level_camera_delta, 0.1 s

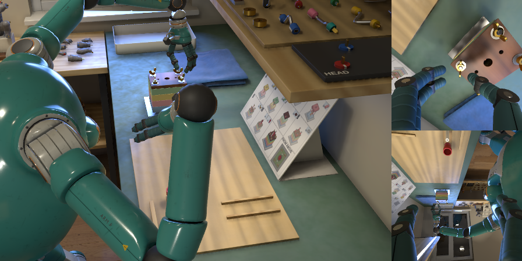R -59 545 911, -25 64 73, -95 1 -32, 126, tips 0 -75 146, 12 74 147, -12 74 147. L -50 698 1595, 8 99 -7, -79 10 61, 36, tips 0 27 146, 12 -26 147, -12 -26 147. Base. Camera 877, 0 52 86, 100 0 0

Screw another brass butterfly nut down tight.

R500500500t500500500i500500500m500500500 L500504500500500500501t500500500i500500500m500500500
